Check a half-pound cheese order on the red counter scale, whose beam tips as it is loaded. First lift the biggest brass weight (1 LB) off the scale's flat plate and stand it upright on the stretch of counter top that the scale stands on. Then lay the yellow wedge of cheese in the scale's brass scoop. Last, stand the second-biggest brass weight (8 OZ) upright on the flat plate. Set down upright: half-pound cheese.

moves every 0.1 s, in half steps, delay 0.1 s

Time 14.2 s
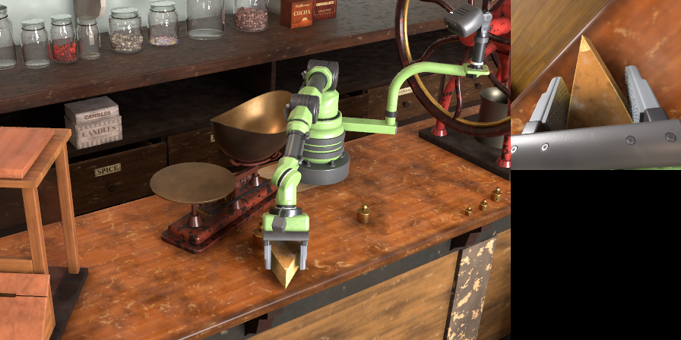C527 R518713564500591459400500500061

R502396533504512500500
R502380548507514498500
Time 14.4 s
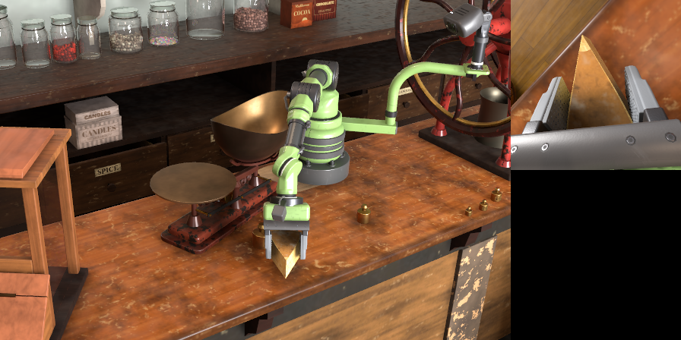C527 R518707566499592460400500502060

R503374563510518497500
R503374574510518497500
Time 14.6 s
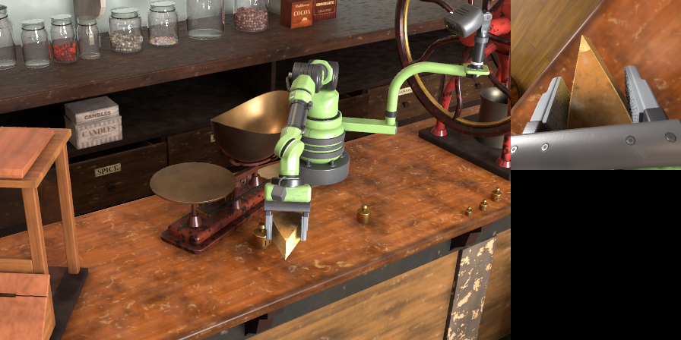C527 R518696570498592462400501507060

R501378584510520497500
R501382589510520497500
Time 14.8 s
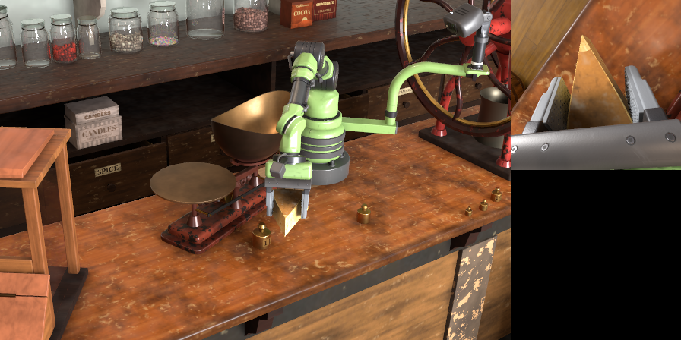C527 R518686576497593464401501512060

R501386595510520497500
R500390599510518497500
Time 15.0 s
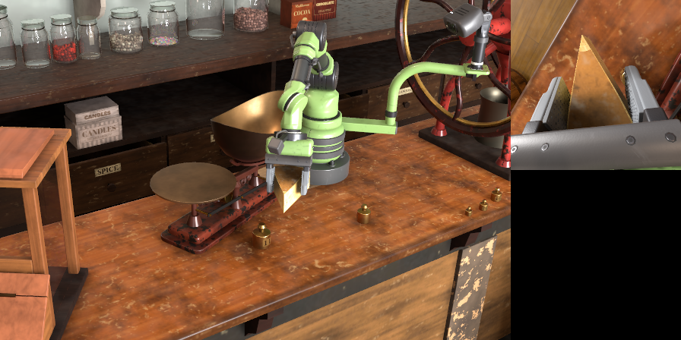C527 R518676583495594466402501518060

R497394604510518497500
R496398608510520497500
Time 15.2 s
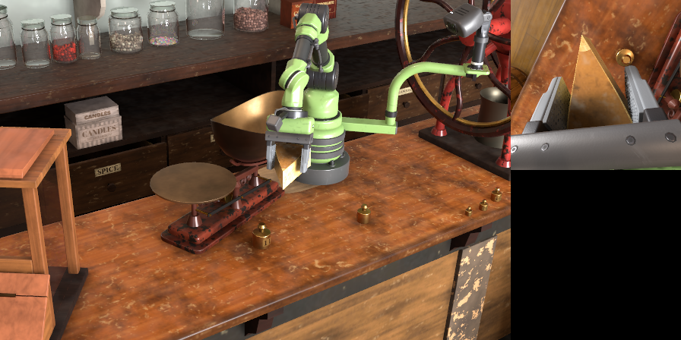C527 R518667591494595469403502523060

R494404614510520497500
R490410617510520496500
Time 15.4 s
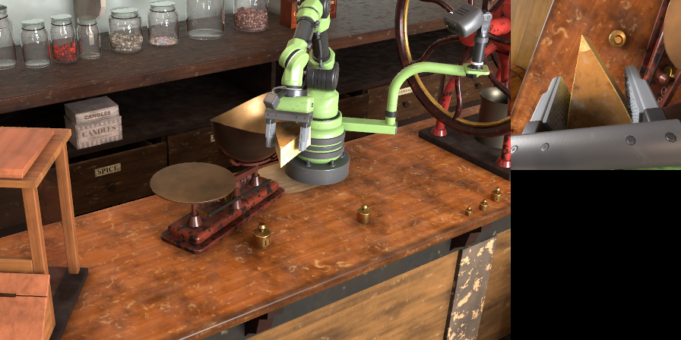C527 R518658600493596471404502528060

R484420623510520496500
R475432628510520497500
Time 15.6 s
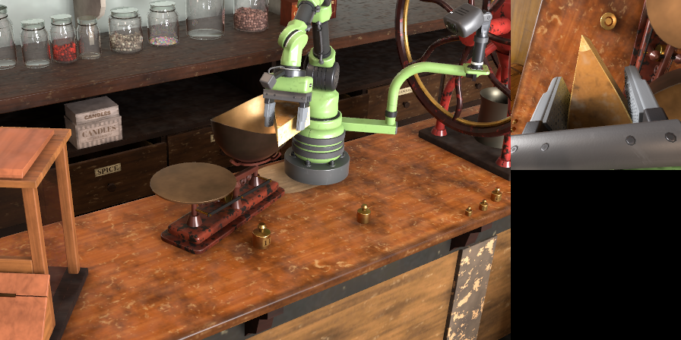C527 R517651610493596474406502534060

R465456632510520497500
R452482632510518497500
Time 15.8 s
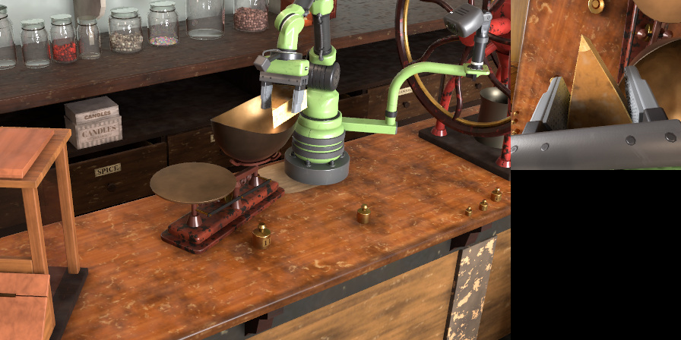C527 R514645621492597476408502539060

R443518622510518496500
R436552608510520497500
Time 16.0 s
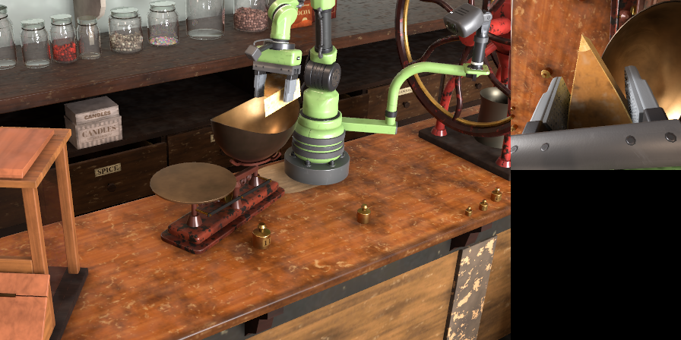C527 R510644632492597479410502544060

R437586583510520497500
R442610559512520498500
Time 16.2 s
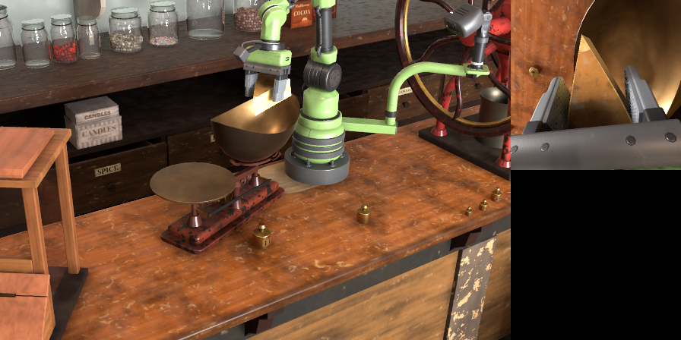C527 R505649640492598482413502549060

R456620536510518497500
R470618521510516497500
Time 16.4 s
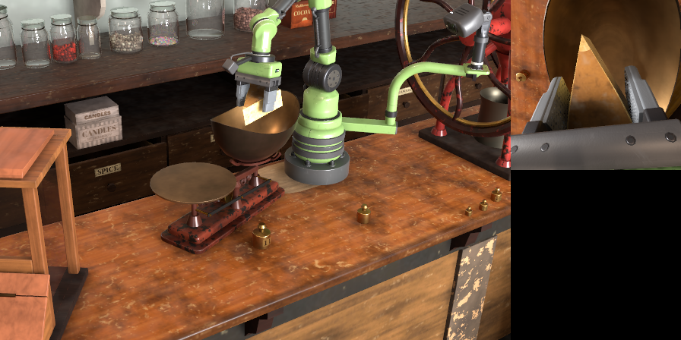C527 R500659645492598485416501554060

R483602510
R491582505504508500500
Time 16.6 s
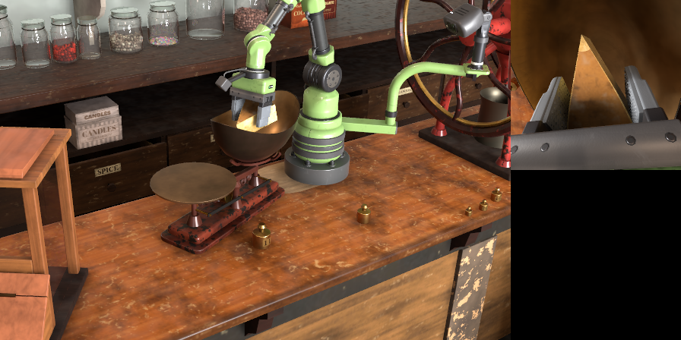C527 R498668646492599488418501557060

R497550503
R499524502
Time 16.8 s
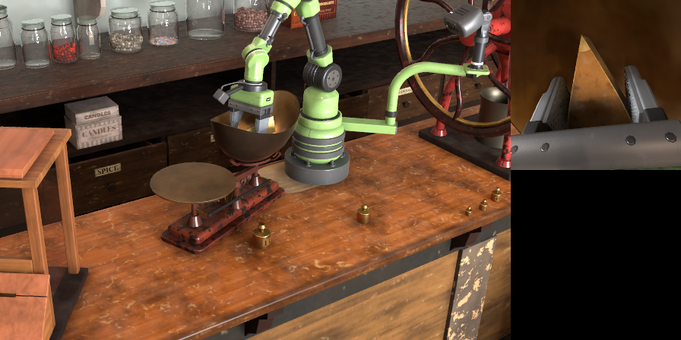C527 R497675646492599489419500559060

R500508500500500500500
hold
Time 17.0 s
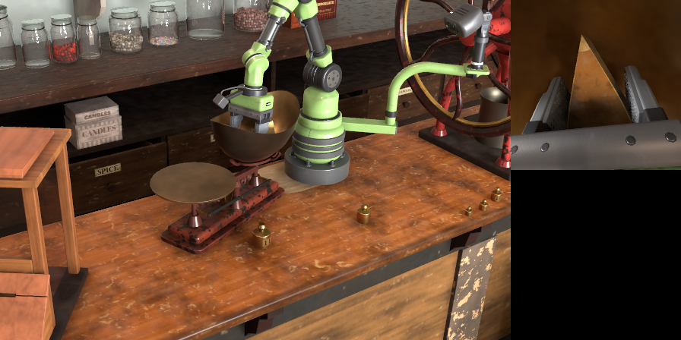C527 R497677646492599489419500559060

hold
R500498500
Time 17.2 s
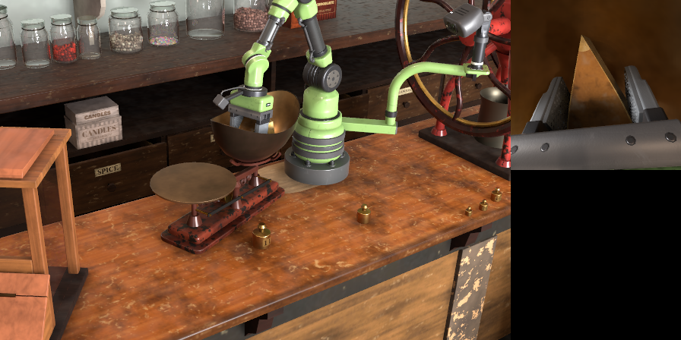C527 R497677646492599489419500559060

R500500500
R500512500
R500528500
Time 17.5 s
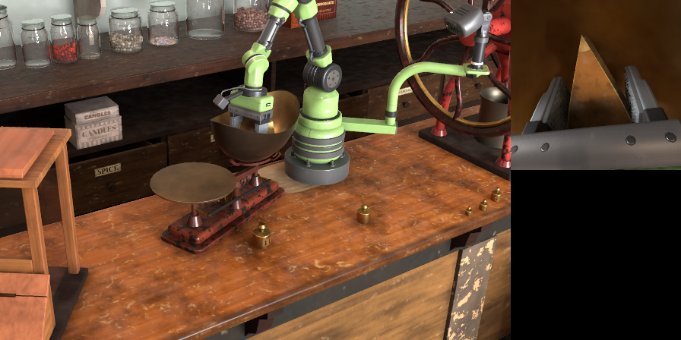C527 R497677646492599489419500559060

R501538503
R502542505
